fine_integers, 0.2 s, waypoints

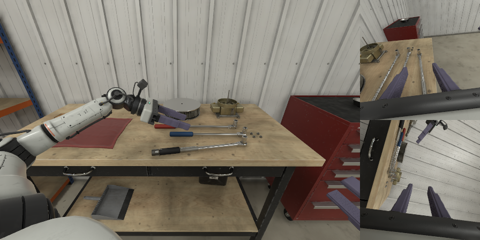R 501 -27 162, 48 86 17, -23 -6 97, 44. L 509 416 151, 73 -54 -41, -60 -80 0, 70. Camera 134 65 419, 63 63 -45, 71 -71 0
50149,-2668,16209,2927,17257,19526,4366,50915,41649,15109,22629,-7438,14634,7046

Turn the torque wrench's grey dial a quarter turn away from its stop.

50157,-2679,16216,2943,17280,19498,4366,50916,41713,15312,22594,-7465,14657,7046
